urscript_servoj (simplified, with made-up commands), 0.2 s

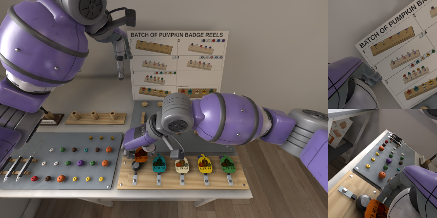R joints 88 28 -81 120 65 -61 -3, 346 75 48, 0 0 -100, -1 100 0, 39, tips 15 19 124, 23 73 126, 6 72 125, -10 41 60. L joints 90 28 -37 109 39 -109 44, 563 125 236, -1 0 -100, -100 0 1, 96, tips 15 12 123, 21 -106 124, 4 -106 125, -13 -107 122. Torso joints 388. Base. Head 0 50. Camera 177 0 476, 64 0 -77, 0 -100 0
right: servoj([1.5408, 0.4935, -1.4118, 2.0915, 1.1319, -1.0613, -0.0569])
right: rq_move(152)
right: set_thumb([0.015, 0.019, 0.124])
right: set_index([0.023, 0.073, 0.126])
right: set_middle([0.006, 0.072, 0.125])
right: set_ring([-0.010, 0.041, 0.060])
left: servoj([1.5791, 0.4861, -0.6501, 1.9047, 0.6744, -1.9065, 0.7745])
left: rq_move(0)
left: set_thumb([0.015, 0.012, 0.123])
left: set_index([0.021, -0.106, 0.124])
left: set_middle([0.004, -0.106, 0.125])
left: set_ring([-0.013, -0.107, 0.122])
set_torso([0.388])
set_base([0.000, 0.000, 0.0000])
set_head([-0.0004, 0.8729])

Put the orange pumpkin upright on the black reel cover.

right: servoj([1.5159, 0.4556, -1.4418, 2.1450, 1.0339, -1.0844, 0.0519])
right: rq_move(192)
right: set_thumb([0.015, 0.024, 0.123])
right: set_index([0.023, 0.070, 0.125])
right: set_middle([0.006, 0.071, 0.125])
set_head([0.0007, 0.8731])
